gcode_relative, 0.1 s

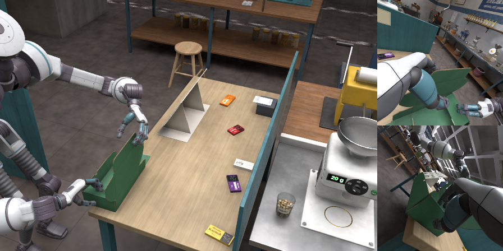R 614 -138 853, 48 50 -72, -1 83 56, 44, tips 21 25 153, 30 89 154, 6 91 155. L 680 76 1052, -15 -80 -58, -98 18 1, 70, tips 22 -13 154, 30 -103 155, 6 -103 155. Base. Camera 1396 -1085 2135, -27 75 -60, 93 36 3

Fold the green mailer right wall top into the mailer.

T1 G91 G1 X-0.2 Y0.9 Z-3.0 A-3.9 B0.3 C0.4 S44.0
T1 M100 (index) -0.4 1.3 0.0
T2 G91 G1 X0.0 Y0.0 Z0.0 A0.0 B0.0 C0.0 S69.8
